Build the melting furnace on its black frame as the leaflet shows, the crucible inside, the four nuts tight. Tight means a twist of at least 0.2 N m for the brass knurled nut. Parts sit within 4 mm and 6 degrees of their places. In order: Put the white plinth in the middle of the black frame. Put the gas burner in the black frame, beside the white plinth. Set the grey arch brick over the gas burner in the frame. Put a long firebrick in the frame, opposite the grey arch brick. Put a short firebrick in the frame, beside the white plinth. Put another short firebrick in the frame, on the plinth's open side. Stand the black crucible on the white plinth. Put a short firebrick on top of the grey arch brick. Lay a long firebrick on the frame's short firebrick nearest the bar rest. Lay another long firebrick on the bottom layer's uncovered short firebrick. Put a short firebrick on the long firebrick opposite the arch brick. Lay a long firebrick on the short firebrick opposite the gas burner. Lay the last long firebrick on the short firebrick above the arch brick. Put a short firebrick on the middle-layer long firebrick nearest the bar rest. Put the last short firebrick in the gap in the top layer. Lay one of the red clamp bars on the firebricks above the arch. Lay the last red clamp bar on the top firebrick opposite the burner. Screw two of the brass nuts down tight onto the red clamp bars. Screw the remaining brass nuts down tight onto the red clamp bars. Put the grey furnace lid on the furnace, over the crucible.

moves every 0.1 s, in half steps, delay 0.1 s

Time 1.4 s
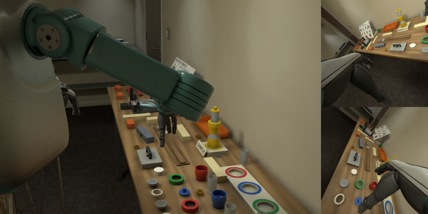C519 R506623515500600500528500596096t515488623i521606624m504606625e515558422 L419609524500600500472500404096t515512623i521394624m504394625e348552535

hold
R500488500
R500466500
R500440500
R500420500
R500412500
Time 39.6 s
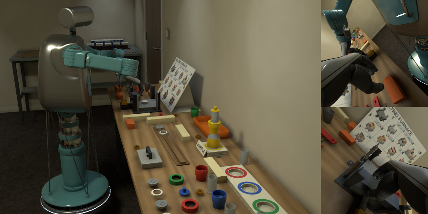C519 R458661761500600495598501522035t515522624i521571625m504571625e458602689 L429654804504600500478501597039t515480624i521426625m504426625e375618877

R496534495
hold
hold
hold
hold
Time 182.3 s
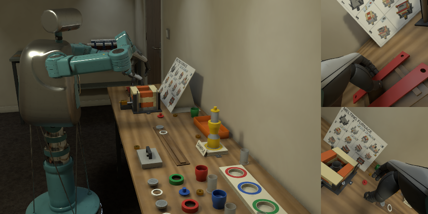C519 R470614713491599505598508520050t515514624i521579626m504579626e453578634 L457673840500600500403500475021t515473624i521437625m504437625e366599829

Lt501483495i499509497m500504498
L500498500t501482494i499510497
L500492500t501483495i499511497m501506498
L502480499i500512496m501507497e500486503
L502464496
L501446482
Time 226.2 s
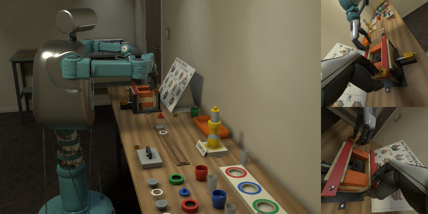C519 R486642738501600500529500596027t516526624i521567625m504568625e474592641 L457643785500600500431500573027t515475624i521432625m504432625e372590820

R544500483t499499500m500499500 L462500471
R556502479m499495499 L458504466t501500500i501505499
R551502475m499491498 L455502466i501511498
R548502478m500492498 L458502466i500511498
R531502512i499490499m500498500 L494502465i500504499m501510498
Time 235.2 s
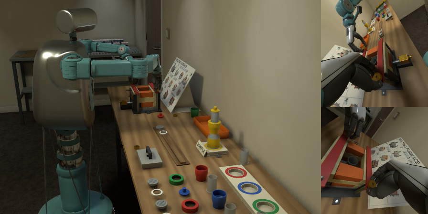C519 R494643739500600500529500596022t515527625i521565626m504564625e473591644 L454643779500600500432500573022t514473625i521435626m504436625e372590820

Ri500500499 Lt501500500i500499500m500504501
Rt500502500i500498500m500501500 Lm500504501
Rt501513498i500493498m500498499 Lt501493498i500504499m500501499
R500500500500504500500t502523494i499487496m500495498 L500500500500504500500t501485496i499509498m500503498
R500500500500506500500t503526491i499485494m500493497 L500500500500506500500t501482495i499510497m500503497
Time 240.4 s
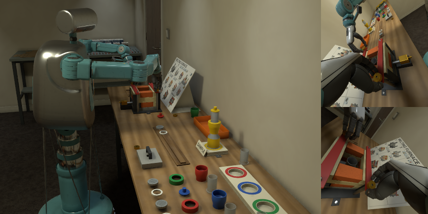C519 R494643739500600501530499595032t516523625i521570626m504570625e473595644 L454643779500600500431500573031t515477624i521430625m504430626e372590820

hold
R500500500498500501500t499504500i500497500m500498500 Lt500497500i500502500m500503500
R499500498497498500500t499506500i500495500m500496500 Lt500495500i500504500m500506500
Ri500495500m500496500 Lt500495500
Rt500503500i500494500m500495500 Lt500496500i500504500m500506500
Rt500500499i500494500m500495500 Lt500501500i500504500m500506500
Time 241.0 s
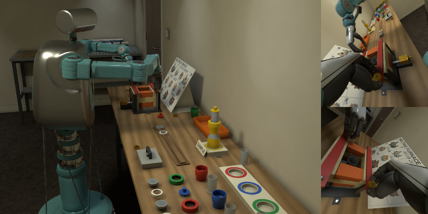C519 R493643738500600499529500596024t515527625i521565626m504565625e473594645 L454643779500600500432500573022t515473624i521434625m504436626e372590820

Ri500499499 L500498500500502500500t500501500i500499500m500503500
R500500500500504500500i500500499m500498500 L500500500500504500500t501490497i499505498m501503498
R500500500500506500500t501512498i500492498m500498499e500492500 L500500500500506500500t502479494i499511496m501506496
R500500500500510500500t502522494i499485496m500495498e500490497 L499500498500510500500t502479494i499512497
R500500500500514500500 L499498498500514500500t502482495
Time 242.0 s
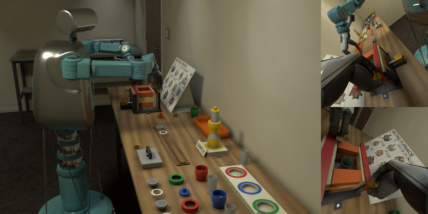C519 R493643739500600500554500584019t513529624i522561625m504563625e473592646 L454643779500600500453500588017t517470624i522435625m503439625e377592820

R503498498500530500500 L498498497500532500500t500476491e522496499
R503498498500530500500 L498498497500532500500
R503498498499530498500 L498498497500530500500
R503498498499530498500e496488518 L498500497500530500500t497476491
R503498498500532500500 L498500497501532502500
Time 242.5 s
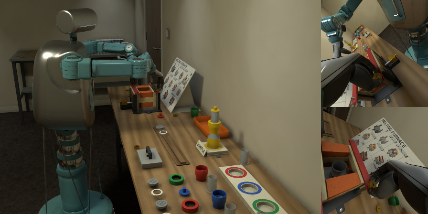C519 R493643739500600499574500568018t510529624i523560625m505563625e472591649 L454643779501600500478501598016t520469624i521436625m503440625e383592820

R503498498500532500500t511527490i497485494m500490496 L498498497501532502500t494476491
R503498498499532498500 L498498497500532500500
R504498495499532498500 L498500497500532500500
R504498495500532500500t514527490i498485495 L498500497501532502500t491477491
R504500495500532500500 L498500497501532502500
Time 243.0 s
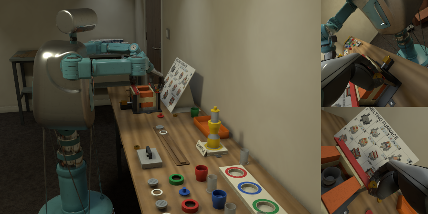C519 R493643739500600500589500546018t509529624i522560625m504564625e470590654 L454643779501600500505500600016t522469624i520435625m503440625e390593818

R504498495499530498500t515528490m500488495 L497498500500530500500
R504500492499520498500t507525490 L502498499500518500500t489477491i500514495m502508496
Rt495517493i499487494m500490496
Rt493509496i499486494m500489496
Rt493506498 L502498499502502499500t488478491m501510496
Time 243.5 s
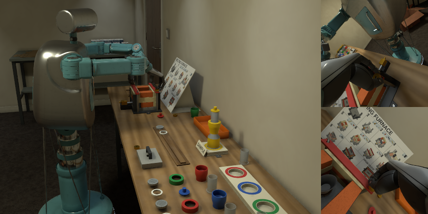C519 R494643740501600501594499533000t525550618i522555624m504563625e469591657 L453643779500600499518501598015t521468623i522437624m503437625e393593818

hold
Rt495503499i499489496m501491497 Lt495489497i499507498m501505498
Rt492491503i499500499m501498498 Lt501500500i499500500m501500500
Rt490477506i500513501m501506500 Lt500501500i500499500m500499500
Rt490472506i499516501m500509500 Lt499502500i500499500m500498500
Rt488468507i500517501m500509500 Lt498502500i501499500m500498500
R501508487t486467505i500509500m500505500 Lt498503500i500498500m500497500
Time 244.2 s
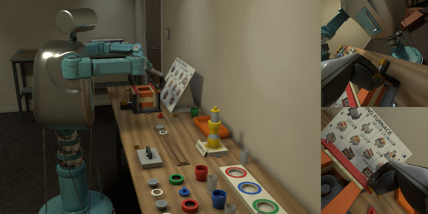C519 R494642740501600501594499533014t524539620i521567625m504569625e469590657 L453643779500600500519500598020t523470624i522435625m503435625e393593817

Rt487477501i500503500 Lt498504500i500496500m500496500
Rt497497500i500499500 L502500499i500498500m500497500
Rt502506500 Li500501500
Rt504509500 Lt498501500i500501500m500498500
Rt503506500 Lt497501500i500499500
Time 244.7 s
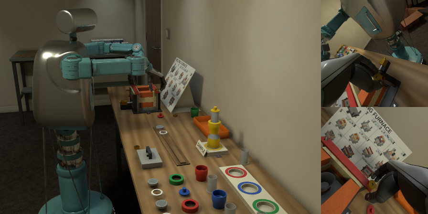C519 R494643738501600500595500533040t513517624i521572625m504572625e469590657 L454643778500600500519500598027t521474624i522433625m503432625e394593817

Lt496501501m501499500
R500500500500492500500 L500500500500482500500i499497501
R500500500500478500500 L500500500500448500500t497501501
R500500500498468501500e508494474 L498500501500424500500t498501500
R500500500498464501500 L498500501500414500500
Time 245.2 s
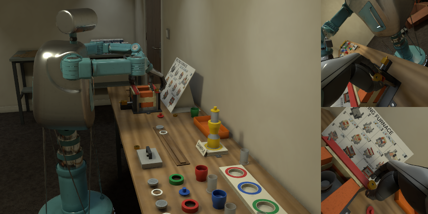C519 R494643739500600500591500542036t515521624i521572625m504572625e470590654 L454643778500600500495500600030t516476625i521430626m504430625e386593819

R500498500500464500500 L500500500499414498500
R500500500501462502500 L500500500499414498500
R502500499500462500500 L500498500499434498500
R502500499500464500500 L500498500497466500500
R500500500501464502500 L503500500498490501500
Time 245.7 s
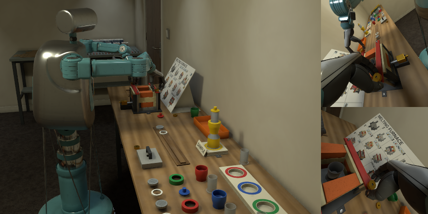C519 R494643738501600499571500570036t515521624i521572625m504572625e472591648 L453643778501600500433500574031t515476625i521430626m504430625e371590820

R500502500501464502500
R500500500500464500500
R500500500500464500500
R500500500500464500500e501500492
R502500499500464500500
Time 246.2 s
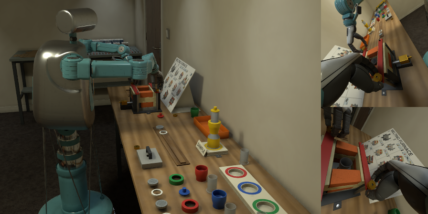C519 R494643739500600500545500589036t515521624i521572625m504572625e473592645 L454643779500600500432500573031t515477625i521430626m504430625e372590820

R502500499500472500500
R500500500500486500500
hold
hold
R500500500500500500500
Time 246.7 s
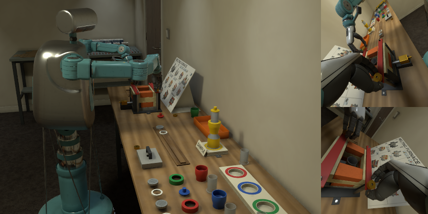C519 R494643739500600500530500596036t515521624i521572625m504572625e473593645 L454643779500600500432500573031t515477625i521430626m504430625e372590820

hold
Rt500502500i500498500m500497500 Lt500496500i500504500m500503500
R500502500t500504500i500496500m500495500 Lt500494500i500506500m500505500
R502502499500498500500t500504500 Li500507500m500505500
Rt500504500i500496500m500495500 Lt500495500i500507500m500505500
Rt500504500i500496500m500495500 Lt500500499i500502500m500505500
Rt500504500i500496500m500495500 Li500501499m500505500
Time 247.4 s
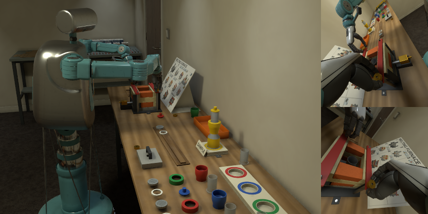C519 R494643738500600500529500596025t515526624i521566625m504566625e473593644 L454643778500600500432500573022t515473625i521435627m504437626e372590820

Rt500504500i500496500m500495500 Lt500497499i500505498m500501499
R498500501500504500500t500499500i500501500m500495500 L498502501500502500500t501486497i500512497m500502498
R498500501500506500500m500495500 L498500501500506500500t502478494i499516495m500505497
R500500500500510500500t501510497i500494498m500498498 L498500501500510500500t502478494i499516495m500506498
R500500500500514500500t502520494i499488496m500496497 L500500500500514500500t501480494i499517495
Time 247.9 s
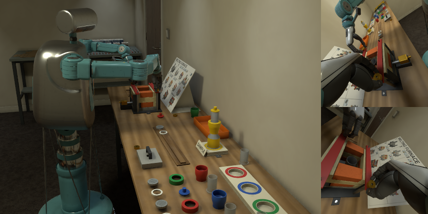C519 R494643739500600500533500594022t515526624i521565625m504561626e473593644 L454643779500600500435500576019t516471624i521436626m504438625e372590820

R500500500500520500500t502515496i499491498m500497498 L499500498500520500500
R500500500500524500500t502515496i499491498m500496498 L499500498500524500500t501479493i499518494
R500500500500526500500t503518495i500490497m500495498 L497500500500526500500t502477492i499519493m501506497
R500500500500526500500t504519495i500489497m500494498 L497500500500528500500t501474491i499521492m501506497
R500500500500528500500t505522493i499488496m500494498 L496500498501528502500t501473490i499522491m501507497
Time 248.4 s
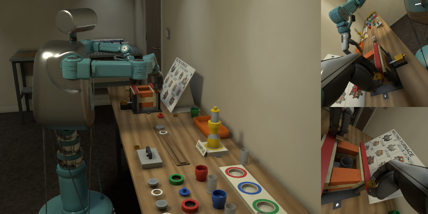C519 R494643738500600500552500586019t512529624i522563625m504561625e473592645 L454643779501600499452501588018t517471624i522437626m504439625e376591820

R500500500500528500500t506524492i498486495m500493497e499488508 L496500498501528502500t500473490
R500500500500528500500t508526491i498484495m501492497 L499500498500528500500i497520492e523498498
R500500500500528500500 L499500498500528500500
R500498500500528500500t511526491 L497500500500528500500
R500500500500526500500i499485494 L498500501500528500500
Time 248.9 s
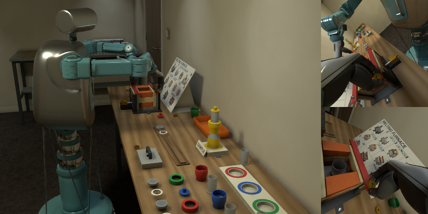C519 R494643738500600500571500570018t509530624i522562625m505561625e472590648 L454643778500600500475500597017t519470624i522438626m504439625e382592820

R500500500500526500500 L497500500500528500500t497473490
R500500500499528498500t514527490i498485494 L497500500500528500500
R500500500499530498500 L497500500501528502500t494473490
R500500497500528500500 L497500500501526502500
L500500500500518500500
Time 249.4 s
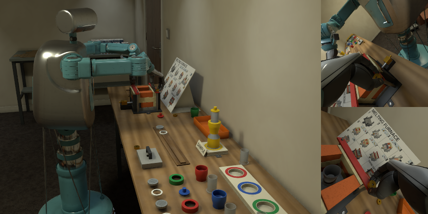C519 R494643739500600500586500552018t511530624i522562625m505563626e471590652 L453643778500600500499500600015t520469624i522440625m504438625e388593819

R503500498498508501500t513527490m500489495 Lt494475490m501510496
hold
hold
Rt511521493i498489496m500491496 Lt496481494i499513496m501508497
Rt504507499i499496499m500497499 Lt498493498i500504499m500503499
R502500496t500499500i501500500m500501500 Lt500501500i500499500m500499500
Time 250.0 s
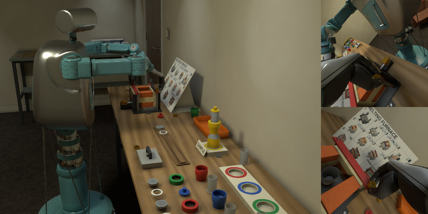C519 R494643739500600500587500549019t511529624i522563625m504563625e471590653 L453643778500600499502501600016t521470624i522439626m504438625e389593819

Rt500499500i500501500m500502500 Li500499500m500498500
R502500499500500500500t499498499m500503500 Lt499501500i500498500m500497500
Ri500501499m500503500 Lt498502500i500498500m500497500
R500500500t501495500i500505500m500506500 Lt497505500i500493500m500495500
Rt503496501i500506500 Lt495506500i499492499m500495500
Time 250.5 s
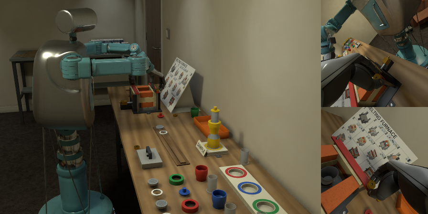C519 R494643738500600500587500549026t511526623i522566625m504567625e471590652 L453643778500600499502501600024t521473625i522435626m504434625e389593818

Rt504498501i499505501m500503500 Lt494506500i499494500
Ri499501500 Lt496502500i499498500
R500500500500496500500 L500500500500494500500t498499500
R500500500500472500500 L500500500500470500500
R500500500500446500500t501500500 L498500501500446500500
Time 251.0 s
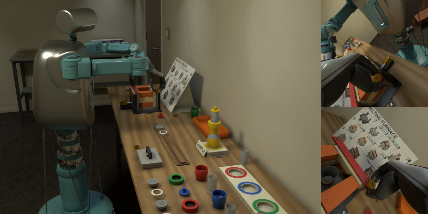C519 R494643738500600500583500555032t514524624i521570625m504570625e471590651 L454643778500600500493500600032t515477625i521430626m504430625e387593819

R500500500500432500500e511502460 L498500501500434500500
R500500500501430502500 L500500500500430500500
R502500499501430502500 L500500500500430500500
R500500500500434500500 L500500500500434500500
R500500500500458500500 L501500502499458498500
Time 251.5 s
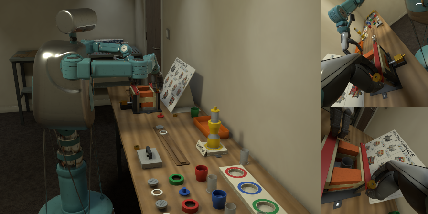C519 R494643738499600500536500593032t515524624i521570625m504570625e473592644 L454643778500600500437500578031t515476625i521430626m504430625e373590820

R501502502500484500500 L502500503
R501502502
hold
hold
R499498498t500503500i500499500m500497500 L502498499501500502500t500497500i500504500m500503500
R497498500500500497500t500505500i500496500m500495500 Lt500494500i500506500m500505500
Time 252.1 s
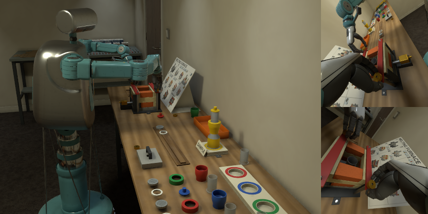C519 R494643738499600500529500596032t515524624i521570625m504570625e473593644 L454643779501600500432501573031t515476625i521430626m504430625e372590820

R500498500t500505500m500495500 Li500506500m500505500
Rt500505500i500496500m500495500 Lt500495500i500506500m500505500
Rt500499500i500496500m500495500 Lt500500499i500501500m500505500
Rt500499500i500496500m500495500 Lm500505500
R500500500500502500500i500501500m500497500 L500500500498504501500m500505500
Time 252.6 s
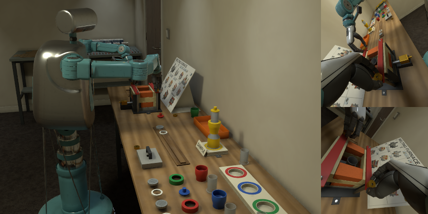C519 R494643738501600500529500596023t515527625i521565625m504563626e473593644 L454643779500600500432500573022t515473625i521435626m504437626e372590820

R500500500500506500500t501512497i500495498m500498498 L500500500498506501500t500495499i500506498m500501499
R499500498500510500500t502523493i499489496m500495497 L500500500500510500500t501485497i500512497m500503498
R500500500500514500500t502523493i499488496 L499500498500514500500t502479494i499516495m500505497
R500500500500520500500t502520494i499489497m500494498 L499500498500520500500
R500500500500524500500e500486503 L499500498500524500500t502479494i499515495m501506498
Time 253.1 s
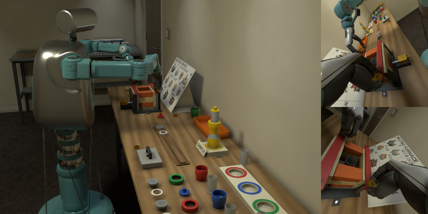C519 R494643738501600500537500593020t514529624i521564625m504562625e473592644 L454643779500600500438500579018t515471624i521436626m504440625e374591820

R500500500500526500500t504523493i499487496m500493497 L499500498500526500500t502481494m501505498
R500498500500526500500t505524492m500492497 L499500498500526500500t501478493i500516494
R500500500500528500500t506526491i499485495 L496500498501528502500t500476491i499518493m500506497
R502500499500528500500t507526490m501491496 L496500498501528502500t500473490i499520492
R502498499500528500500t508526490 L496500498498528501500t499474490e523500498
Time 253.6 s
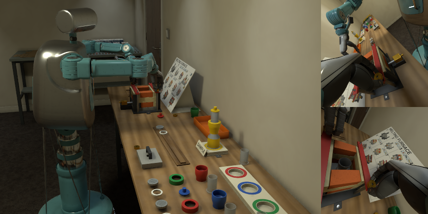C519 R494643738500600500558500581018t511530624i521563625m504562625e473590646 L454643779500600500458500591017t518471624i520436626m504441624e379592820

R502498499500528500500 L496500498498528501500
R500498500500528500500t510526491 L495500496500530500500t497474491
R500498500500528500500 L496500498500530500500
R500498500500528500500t513526490 L499500498501528502500
R502500499499528498500e495490516 L499500498501528502500t495475490m501507497
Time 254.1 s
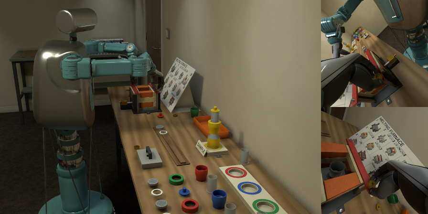C519 R494643738500600501576500565018t510530624i522563625m504563625e472590649 L454643779500600499482501598016t520470624i521436625m503440624e385593819

R503500498499528498500 L499500498500528500500
R503500498500526500500 L497500500500526500500t492475490
R502500496500518500500 L496500498500518500500
Rt513527490
Lt490476491
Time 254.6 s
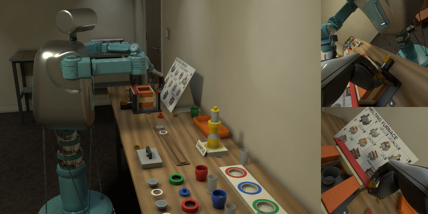C519 R493643739500600501587499550019t511530624i522562625m505564625e471589652 L454643779500600500500500600016t522469624i520436625m503441624e389593818

Lt489476490
hold
Rt514527490e500510500 Lt488475490
Re499532498
Re497548500 Lt487475490
R502500496t515527490e494556502 L499500498
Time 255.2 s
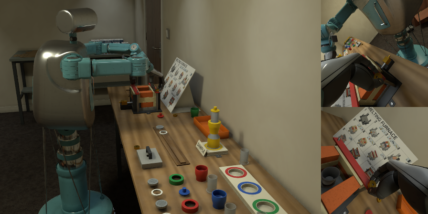C519 R493643739500600501587499550019t512530624i522562625m505564625e471594652 L454643779500600500501500600016t521470624i520436625m503441624e389593818

Re491554504
hold
R504500495
Rt498518493i499486495m500487495e500508500
Rt490509496i499489495m500491496
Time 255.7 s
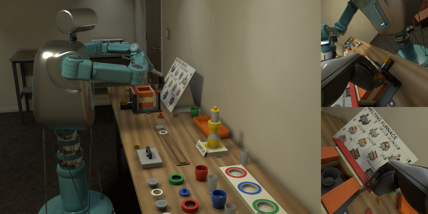C519 R494643739501600501587499549000t529548618i521559624m504562625e469602653 L454643779500600499500501600016t520470624i520436625m503441624e389593819

Rt490504498m500492497
hold
Rt493502499i499492497m501493497 Lt495487496i500512497m501504499
Rt493491503i500499499m501499498 Lt499499500i500501500m500501500
Rt491478506i500509501m500507500 Lt500501500i500499500m500499500
Rt490474507i500512502m500509501 Lt499502500i500499500m500498500
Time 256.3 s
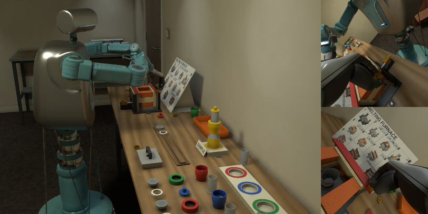C519 R494643740501600501587499549000t528548618i521561624m504563624e469602653 L454643779500600499501501600018t522471624i520434626m503440625e389593818

Rt486471507i500512502m500510501 Lt499502500i500499500m500497500
Rt484472505i500507501m500505500 Lt499502500i500498500m500497500
Rt486480501i500502500 Lt497507500i500493500m500489500
Rt496497500 L500500500t495512499i500490499m501486500
Rt502505500 Lt494511499i501493499m501489500
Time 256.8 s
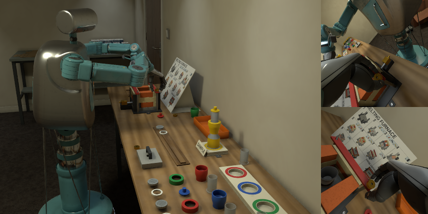C519 R494643738501600500588499548043t511514624i521572625m504572625e469602652 L454643778500600500502500600034t519478624i520428626m503430625e389594818

Rt504508500 Lt496505500
Lt498500500
Lt500498501
R500490503 L500490500m501500500
R498472504500498500500 L501470502500498500500
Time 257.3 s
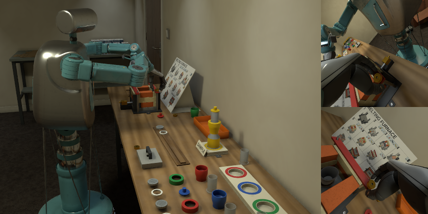C519 R494642738501600500587499549036t515522624i521572625m504572625e469602653 L454642778500600500502500600043t515483624i521425625m504424625e389593818

R488458494e509462491 L513456491500492500500e509482499
R472460468500498500500e517460465 L533458471500482500500
R459470443e519478444 L551470451500474500500
R448488424e516500434 L563486440500468500500
R440496417e513506429 L567496436500464500500
